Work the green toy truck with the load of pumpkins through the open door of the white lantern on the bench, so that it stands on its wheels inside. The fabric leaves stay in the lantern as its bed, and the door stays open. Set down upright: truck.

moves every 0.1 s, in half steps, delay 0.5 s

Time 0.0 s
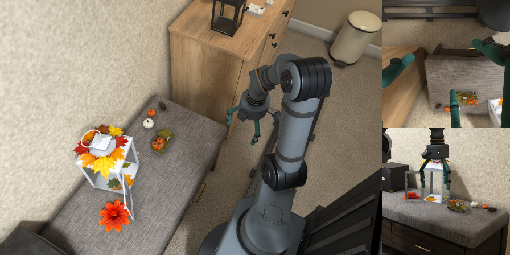C557 R562727402503600506524505403128e568610358

hold
B500496500
B500487500
B500474500
B500462500
B500452501
B500444501
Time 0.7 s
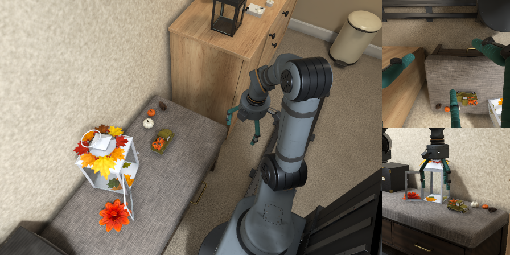C557 R562727402503600505524505403128e568610358

B500439501
B500437501
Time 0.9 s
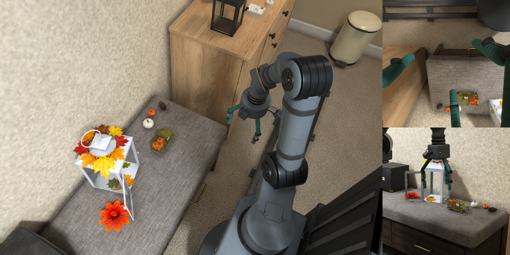C557 R563727403503600506524505403128e569610360

B500437501
B499440500
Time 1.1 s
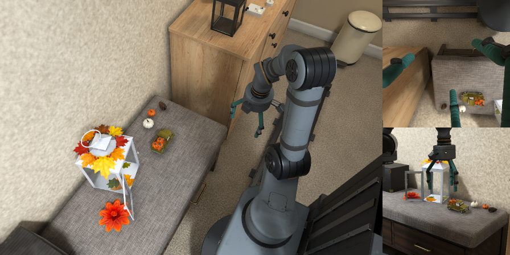C557 R568727413503600506524505403128e572610367

B499447500
B500455500
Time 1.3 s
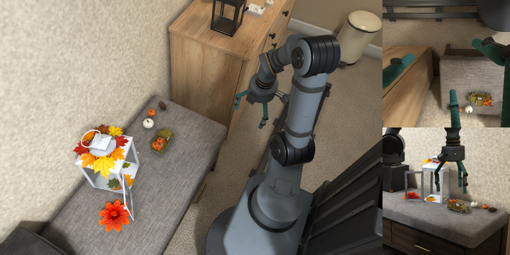C557 R574727424503600506524505403128e578610377

B500465501
B500477501
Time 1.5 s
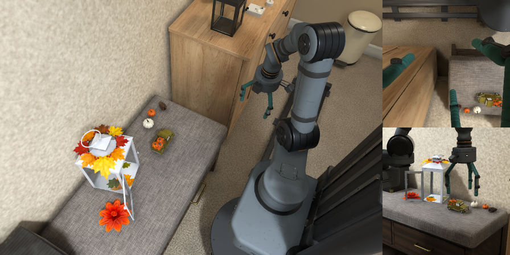C557 R580727436503600506524505403128e584610389

B500490500
hold
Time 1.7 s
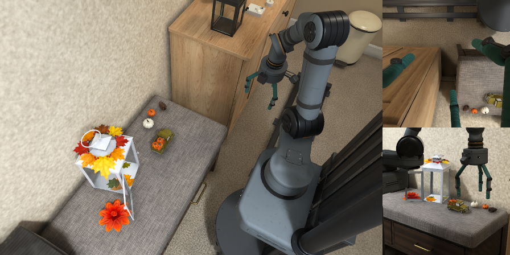C557 R585727445503600505524504403128e591610401

hold
hold
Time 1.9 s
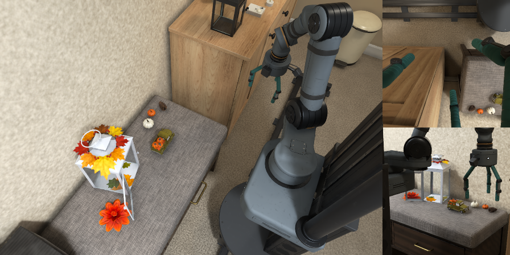C557 R591727456503600505524504403128e596610410

hold
R493502498499504501497
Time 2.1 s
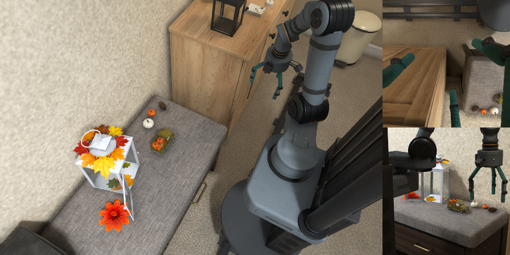C557 R593727460503600505524504403128e599610415

R485504496497508500495
R470510493496516501500
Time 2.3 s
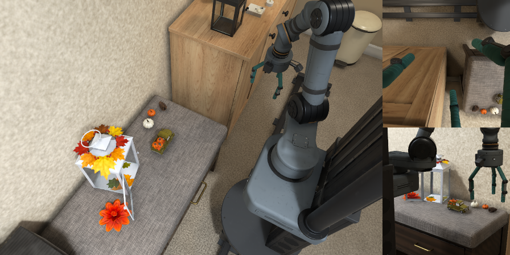C557 R593727459503600505524504403128e599610416

R456514489493524501500
R446516488490530501500
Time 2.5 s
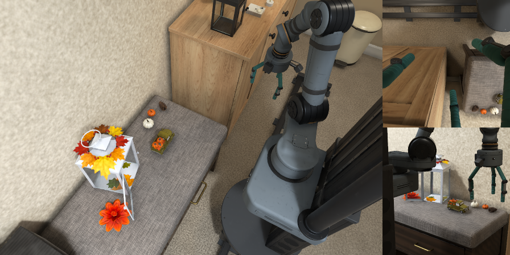C557 R593727459503600505524505403128e599610416

R439518486490532501495
R439518484490534501500
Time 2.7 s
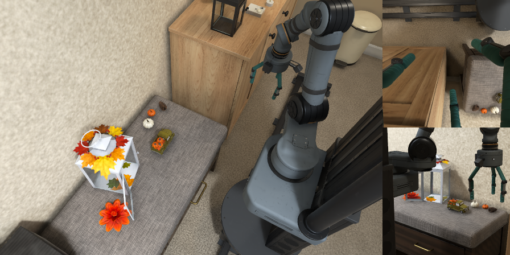C557 R592727459503600505522504403124e599610416

R441516485489534500496
R444516488489534500500
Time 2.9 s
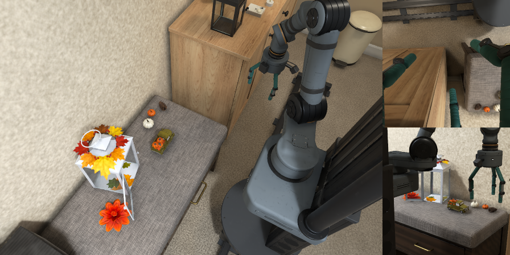C557 R590728458503600503518503402123e597611417

R445518487489534500500
R446516485489534497500
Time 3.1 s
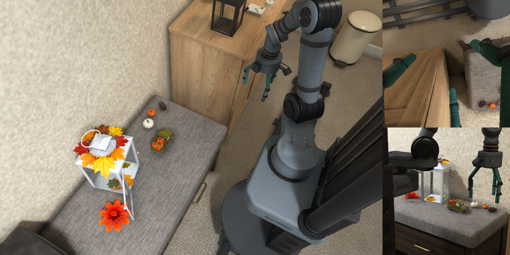C557 R582730457503600498504498400122e593612420

R448514487489534497496
R449514488489534497500
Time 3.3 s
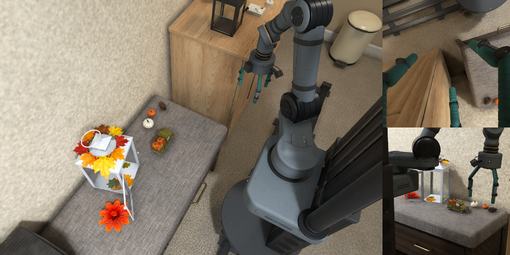C557 R577732456502600495494495400118e588613423

R449516488489534497500
R449516488490534496500
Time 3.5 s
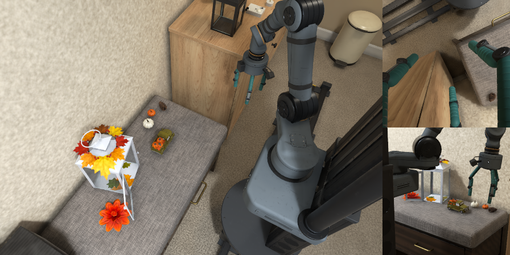C557 R570734454502599489478490403116e583615426

R449514488489534494496
R452512488489534494500
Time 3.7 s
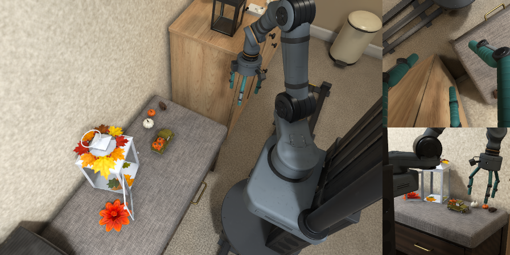C557 R564736452501599485465486407115e579616429

R452514488489534494500
R453514489490532493500
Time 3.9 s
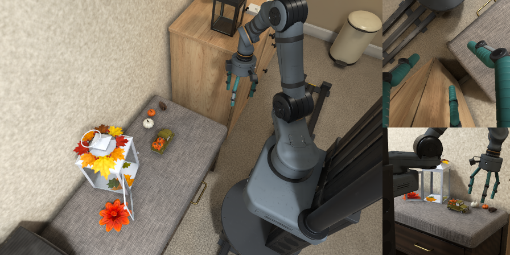C557 R558737451500598480453483413112e575618431

R455514491489532491497
R453514489487532493500
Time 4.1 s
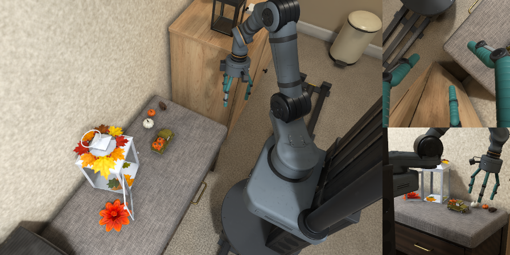C557 R554739450500597477444481419112e570621434

R455512488489532494500
R455512488489534491500
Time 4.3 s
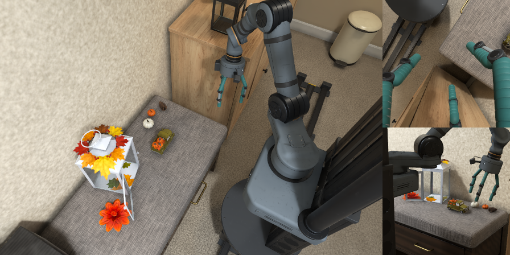C557 R547740449499596472431479430108e567623436

R455512488489532491496
R456514489487532490500
